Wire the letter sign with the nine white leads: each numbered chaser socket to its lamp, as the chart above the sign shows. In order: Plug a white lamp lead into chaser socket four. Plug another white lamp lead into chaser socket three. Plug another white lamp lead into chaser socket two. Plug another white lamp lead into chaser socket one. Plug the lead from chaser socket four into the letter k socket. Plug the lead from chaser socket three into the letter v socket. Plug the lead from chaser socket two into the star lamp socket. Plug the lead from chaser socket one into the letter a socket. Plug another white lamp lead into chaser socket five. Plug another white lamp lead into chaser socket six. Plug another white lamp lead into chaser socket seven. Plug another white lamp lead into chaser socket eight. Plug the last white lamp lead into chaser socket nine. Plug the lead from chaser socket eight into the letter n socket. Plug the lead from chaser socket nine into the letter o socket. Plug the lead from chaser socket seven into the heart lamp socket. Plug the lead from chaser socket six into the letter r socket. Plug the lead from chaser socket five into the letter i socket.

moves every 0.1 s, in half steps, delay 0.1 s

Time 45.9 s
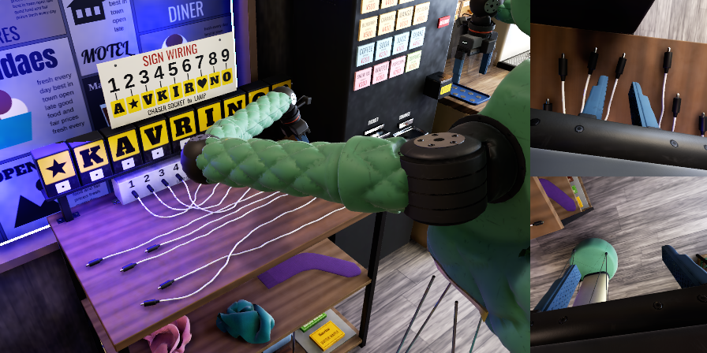C534 R648644587500600500585500553110e770611567 L529716612537591520548500412030e462647485

L520530506500508500500
L527544508500510500500
L530550508500510500500
L524546505
L514534503
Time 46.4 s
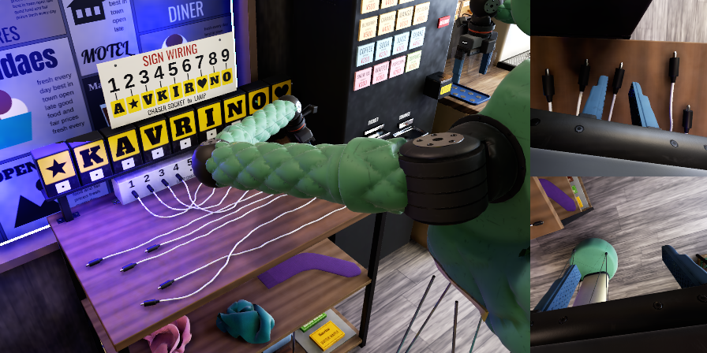C534 R648644588500600500585500553110e770611567 L535726615539591517541499409030e467652489

L506522500501502499500e519514517
L503510497501502499470
L500504497
hold
hold
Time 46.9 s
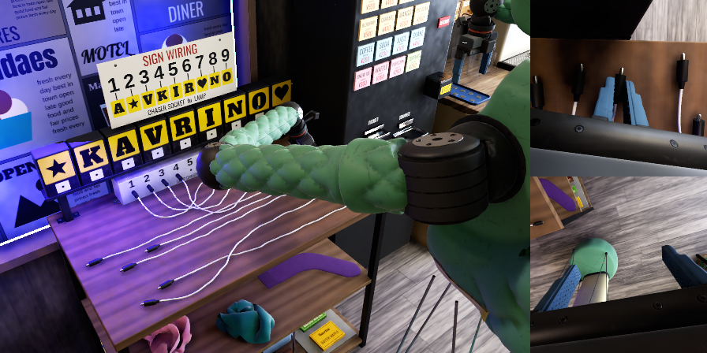C534 R648644587500600500585500553110e770611567 L536731615539590517540500408013e469655490

hold
L501498499
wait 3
L500474497
L499446496500498500500
L480416488500494500500
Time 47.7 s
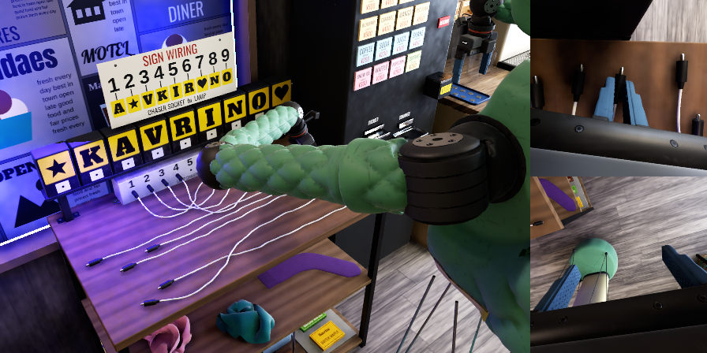C534 R648644588500600500585500553110e770611567 L536730615539590517540500408013e469654490

L460404475500486500500e465454478
L426420457500474500500
L402448444500466500500
L388466438500462500500e447482418
L385470438500460500500e451480417
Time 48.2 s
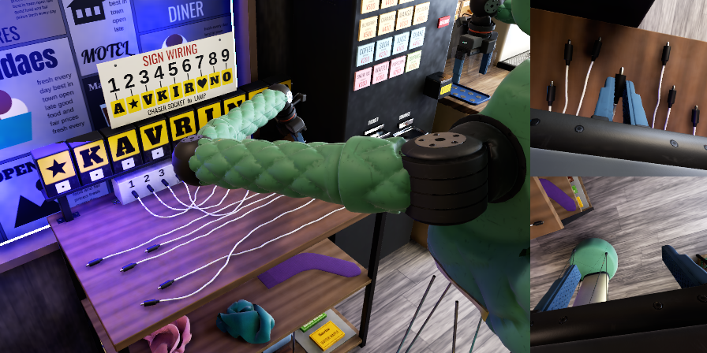C534 R648644587500600500585500553110e770611567 L521710608535591524556500417013e456644477

L387472437499460499500e455480416
L385472435500458500500e459480414
L385470435500458500500e464480413
L385470435500458500500e469478419
L383472435500458500500
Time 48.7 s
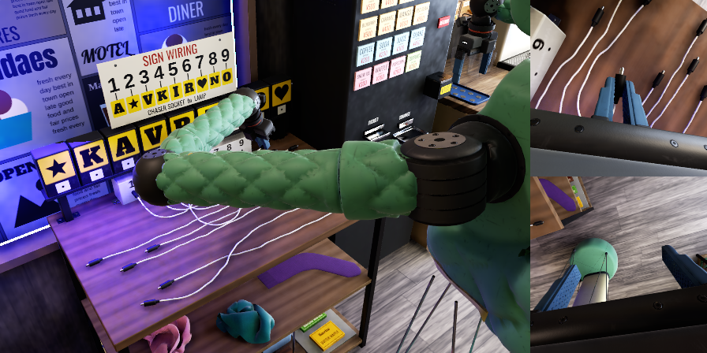C534 R648644587500600500585500553110e770610567 L491703591523591535583500445013e442637451

L387474437500460500500
L385478435500462500500
L381480434500462500500e486482430
L383482435500462500500e489480436
L381484437499462501500e493486443
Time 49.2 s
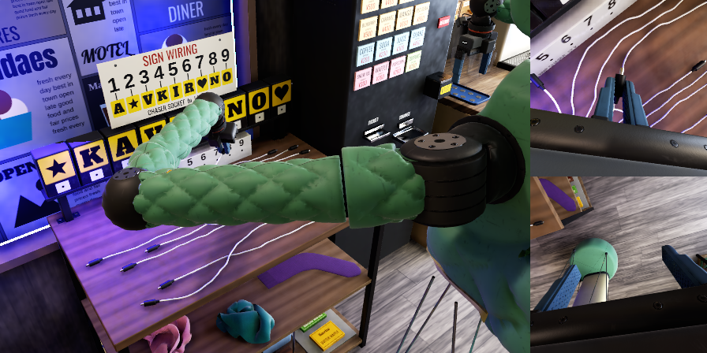C534 R648644587500600500585500553110e770611567 L459697574509590542598500480013e436631427

L383490435499464501500e495492446
L383492435500464500500e497492450
L383496435500464500500e498492455
L381498437500464500500e499492462
L383500438500466500500
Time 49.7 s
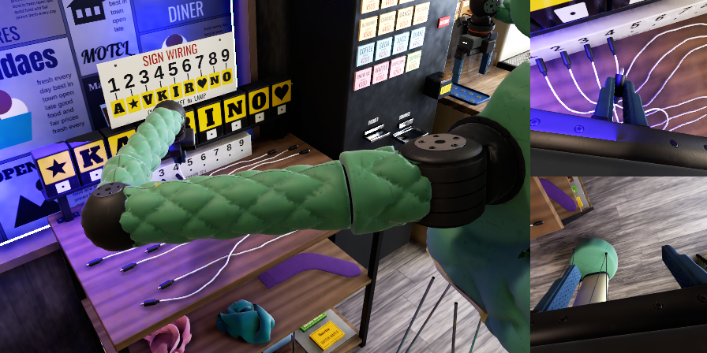C534 R647644587500600500585500553110e770611567 L426695557494591542599500514012e434627409

L380502435500466500500
L383502435499464501500
L383502435500464503500e500496486
L387502445501468501500
L399502458500474500500
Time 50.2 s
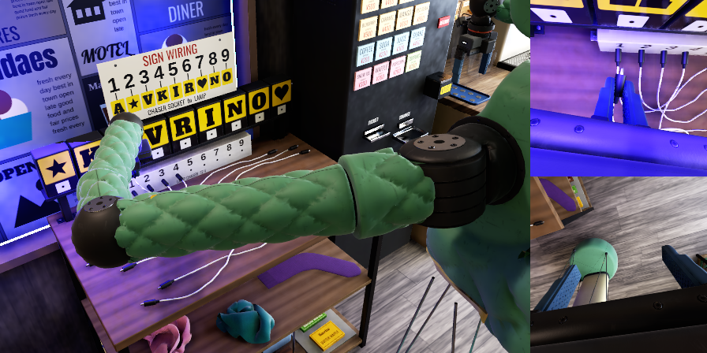C534 R647644587500600500585500553110e770611567 L393696541481591537589500546012e435626398

L424506484499482501500
L447506509500490503500
L464506523
L474504528500498500500
L488500517
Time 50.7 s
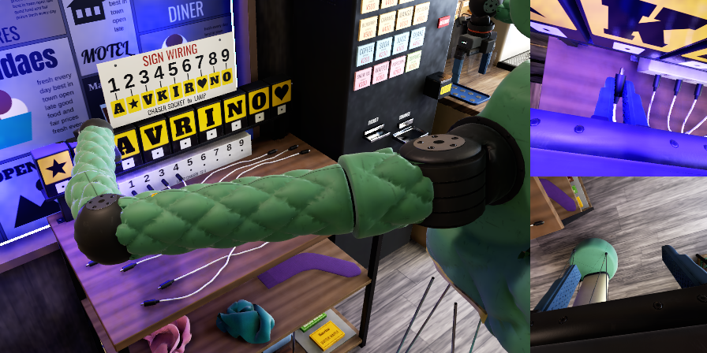C534 R647644587500600500585500553110e770611567 L374698538476591534581500558012e434628403

hold
hold
hold
hold
L501496501
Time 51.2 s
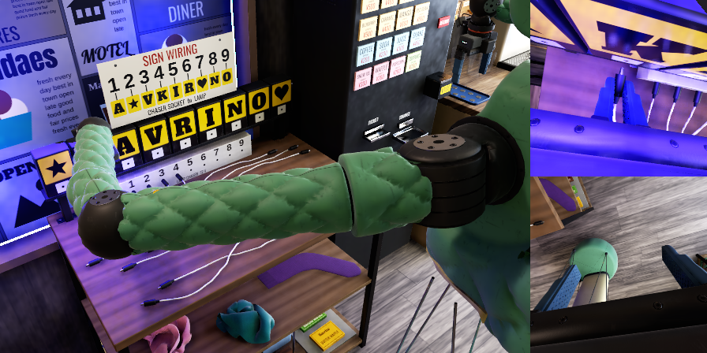C534 R647644587500600500585500553110e770611567 L372699540476591534581500559012e434628406

L504496502
hold
hold
hold
L500496500
L500498506
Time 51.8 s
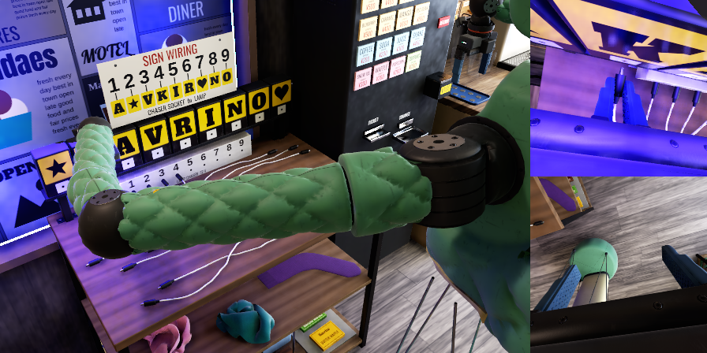C534 R647644587500600500585500553110e770611567 L372699541476591534581500559012e434628406

L500500508
L497498508
L494496506
L496496507e501500527
L497496508501500501500
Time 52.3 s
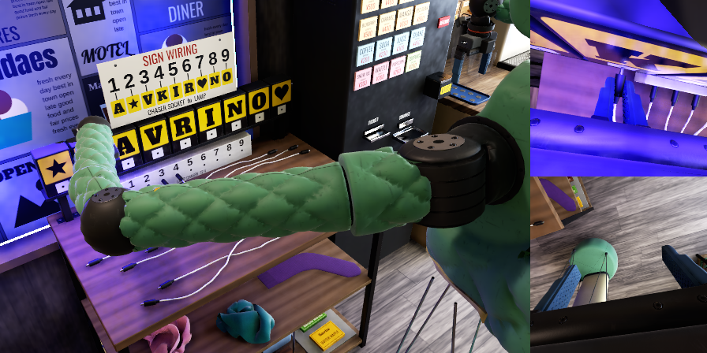C534 R647644587500600500585500553110e770611567 L371699543476591534581500559012e434629409

L496496510
L494496511
L493496513
L493496513
L493496510
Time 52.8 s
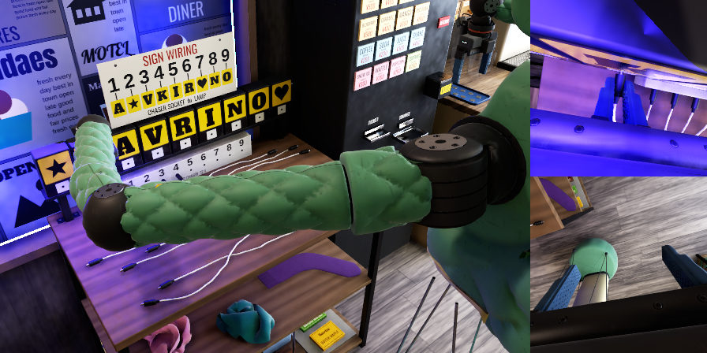C534 R647644587500600500585500553110e770611567 L370699544476591533581500559012e434628411

hold
hold
L500496500
L504496496
hold
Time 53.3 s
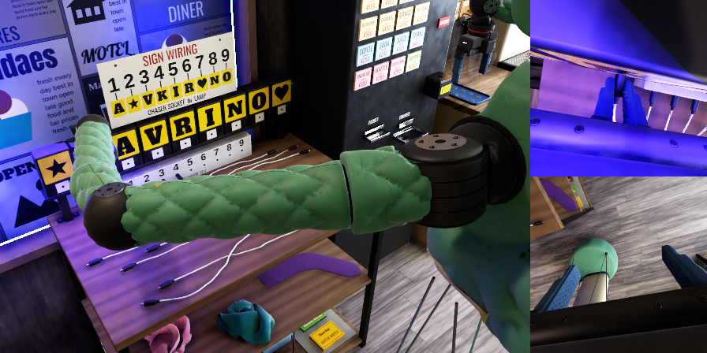C534 R647644587500600500585500553110e770611567 L370699544475591534581500559012e435629412

hold
L506494497
hold
L503494497500500500500
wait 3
L503494497500500500518
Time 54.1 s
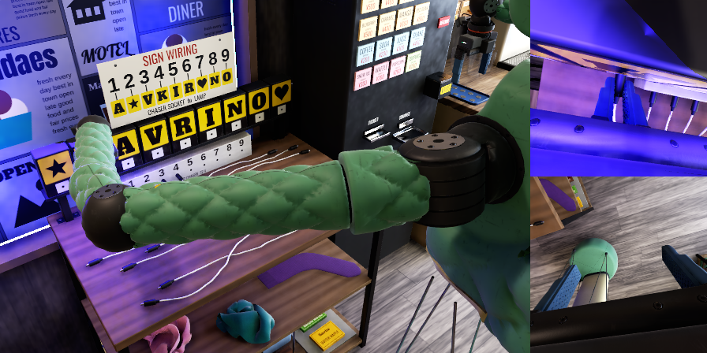C534 R647644587500600500585500553110e770610566 L370699544475590535581500559012e434628411

hold
hold
hold
hold
L507480490
L519458482
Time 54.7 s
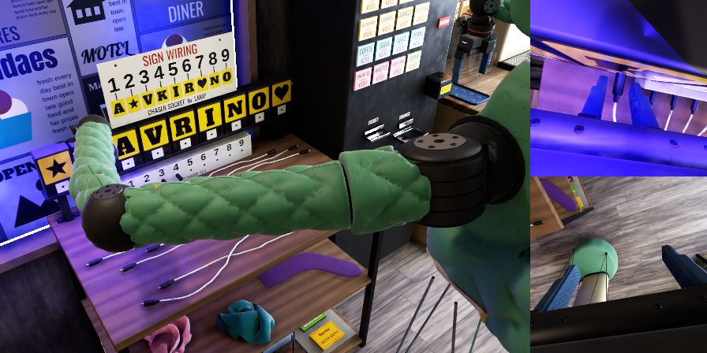C534 R647644587500600500585500553110e770610567 L370699544475590535581500559030e434628410

L550450480500508500500
L587458489499518499500
L613476517499530499500e500494492
L622494546500538500500e500502520
L629506565500542500500e499512542
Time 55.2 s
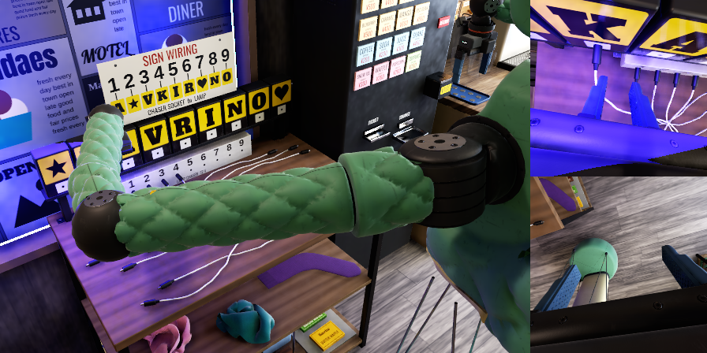C534 R648643587500600500585500553110e770610566 L386690542479591537587500549030e434625402

L629506568499542499500e500518550
L629506562499542499500e500514552
L626504559501542499500e502514554
L626502559501544499500e503516561
L627502561501544499500e504516568
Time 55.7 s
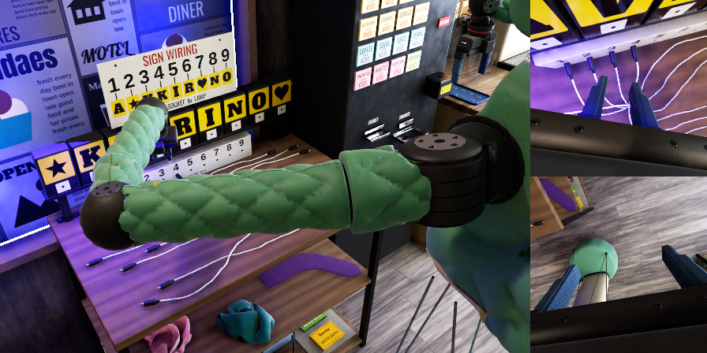C534 R647644588500600500585500553110e770611567 L420692559495591542599500512030e434627411

L623506559500542500500
L623506562500542500500
L622508563500540500500e514520589
L619510563500540500500e518520594
L619510566501542499500e523524602
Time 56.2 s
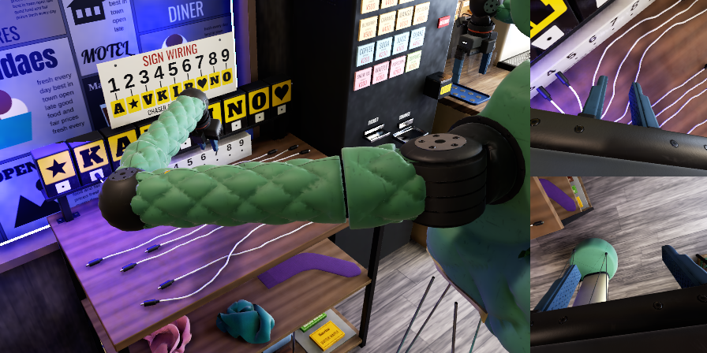C534 R647644588500600500585500553110e770611567 L454694577511591540596500472030e436631429

L617514568500540497500e529526608
L614514570500540500500e534524611
L610514572500540500500e541528613
L612518573500540500500e550530618
L610520575501540499500e556528616
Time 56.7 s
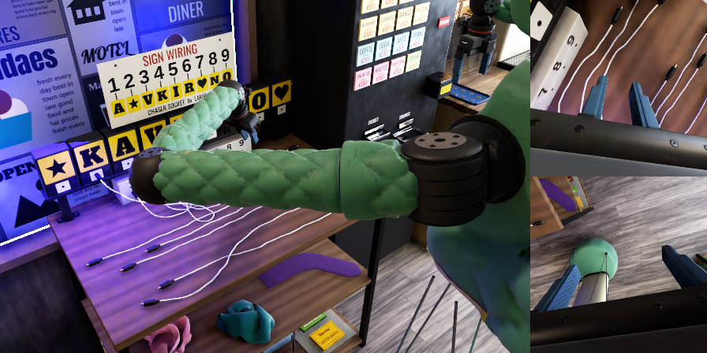C534 R648644588500600500585500553110e770610567 L485698596526591533578500438030e444636455

L609520576501542499500e564526619
L602520574500540500500e572524619
L600528573501538501500e580530615
L591540566501534501500e581532602
L564548544501524499500e566534575
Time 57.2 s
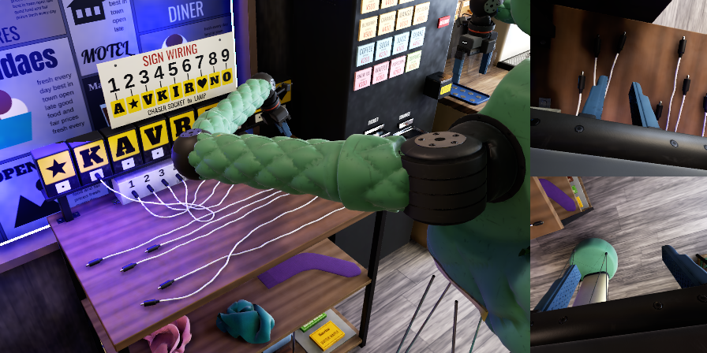C534 R648644588500600500585500553110e770610567 L514705617536591521550500413030e460642484

L528546518
L504528502501502501500
L500508497
hold
hold
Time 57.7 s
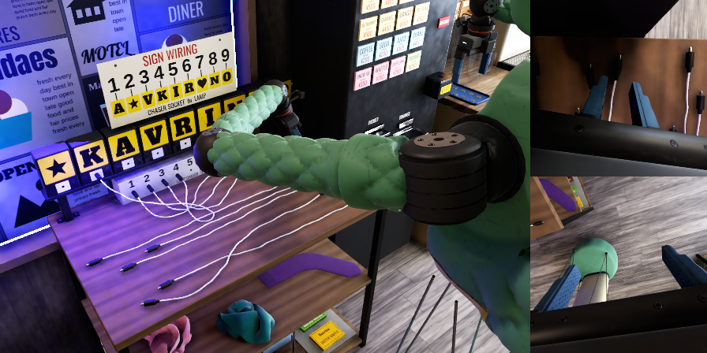C534 R647644587500600500585500553110e770611567 L523715623539591516539500408030e468647493

hold
hold
L497496497
L494496494
hold
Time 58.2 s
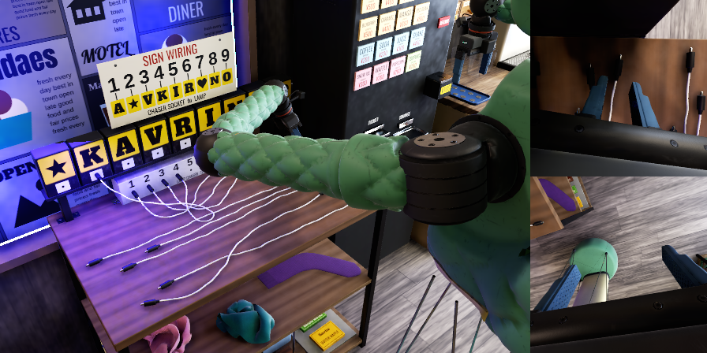C534 R648644588500600500585500553110e770611567 L523715623538591517540500408030e468647493

hold
hold
L510514502
L520534506500502500500
L525546509
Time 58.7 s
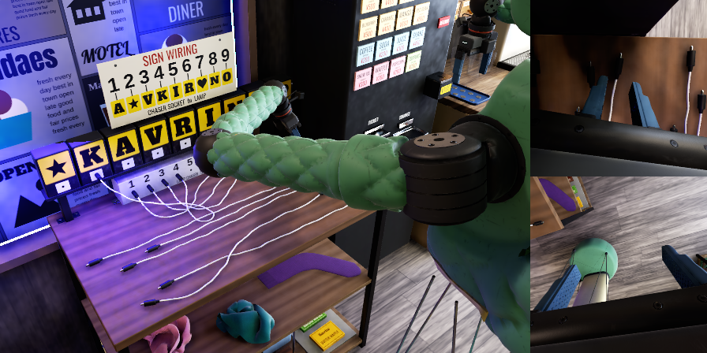C534 R648644587500600500585500553110e770611567 L523717623538591517540500408030e469648493

L527550508501502499500
L521544505
L513534502e528520520
L506520500
L501512499500500500470
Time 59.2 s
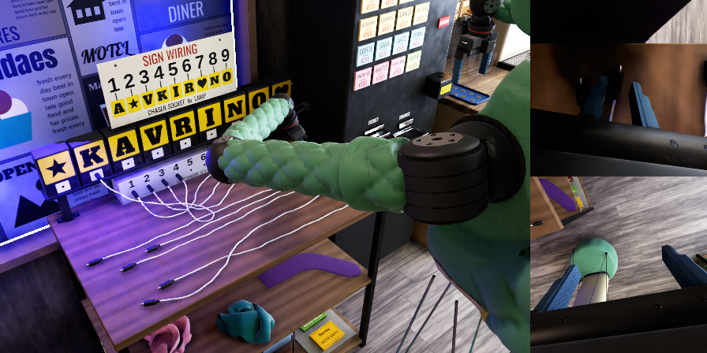C534 R648644588500600500585500553110e770611567 L529729626539590516538500408030e474655496

hold
hold
hold
hold
hold
L500474497
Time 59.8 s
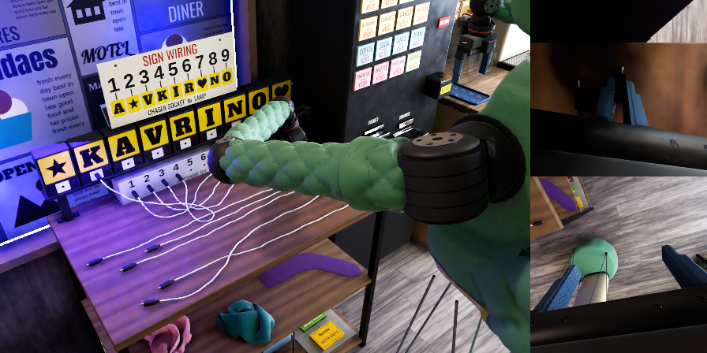C534 R648644588500600500585500553110e770610567 L529731626539591516538500408013e475655496

L499446496
L485416487500492500500e480462497
L469404474500482500500
L437416455500468500500
L415442437500456500500e435470426
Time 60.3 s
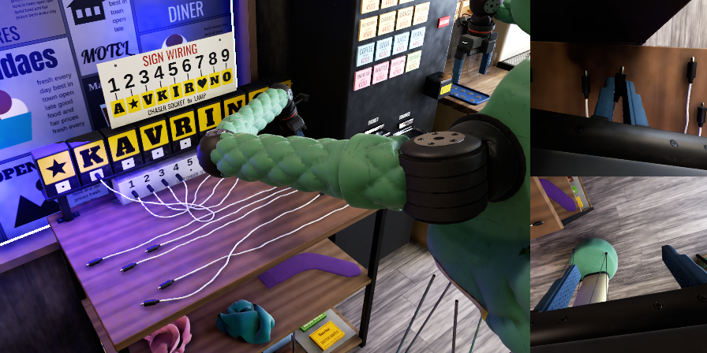C534 R648644588500600500585500553110e770610567 L526716624538591519544500410013e468648492

L404456431500450500500
L400460430500446500500
L401464429499446499500
L404464431499448499500e455474418
L401466431500446500500e459472420
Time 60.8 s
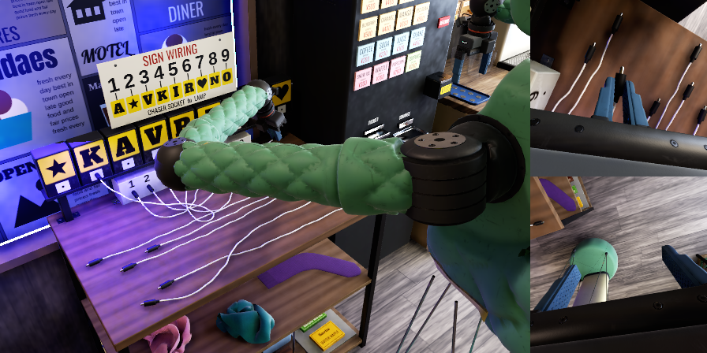C534 R648644587500600500585500553110e770610567 L501704606525591534580500440013e450640467

L398470431500446500500e466480421
L390474428500446500500e471484420
L388476430500448500500e476484426
L387482431500448500500e480486430
L381486434500448500500e484490435
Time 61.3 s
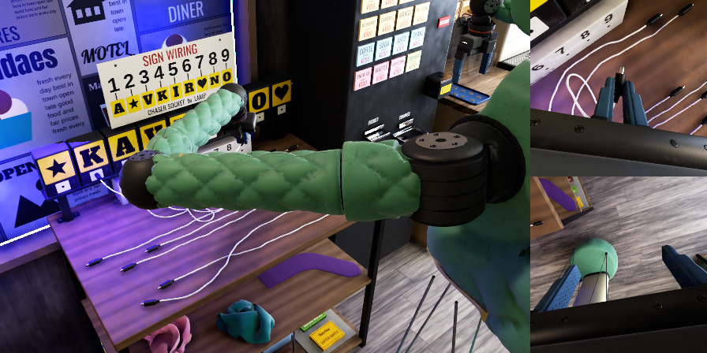C534 R648644587500600500585500553110e770610567 L473696588506591542599500486013e439633442

L378492437500450500500e488492445
L381496439499452501500
L378500439499452501500
L380504444500452500500
L386506454500456500500e498498480
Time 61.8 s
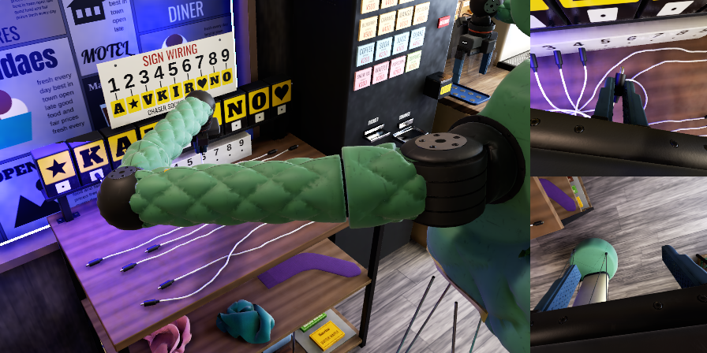C534 R648644587500600500585500553110e770610567 L440695572486591540595500532013e435630424

L397506465500464500500
L421506487501476501500
L445508509500486503500
L464508523499494501500
L475506526500498500500
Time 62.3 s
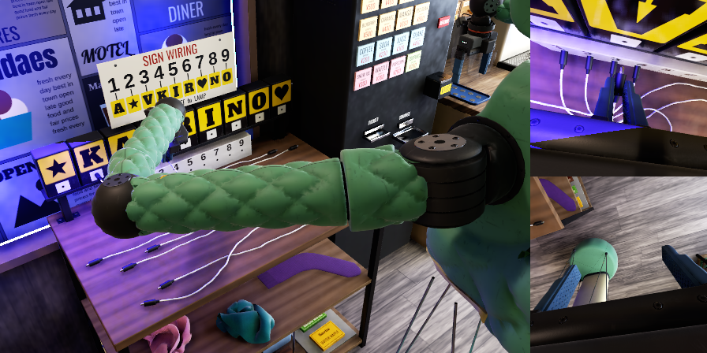C534 R647644587500600500585500553110e770611567 L416697566476591535582500558013e435630421

L487502515
hold
hold
hold
hold
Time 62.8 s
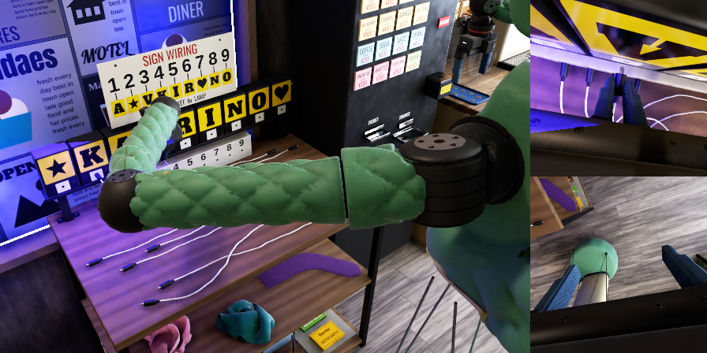C534 R647644587500600500585500553110e770611567 L412699570475591534581500559013e436631425

hold
L503498500
L503498500
L503498500
hold
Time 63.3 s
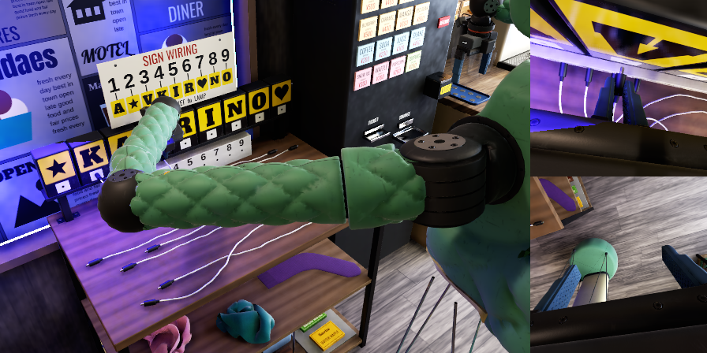C534 R647644588500600500585500553110e770611567 L412699570475591534581500559013e436631426

hold
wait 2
L500498503
L497500506
L496498507
L494496506
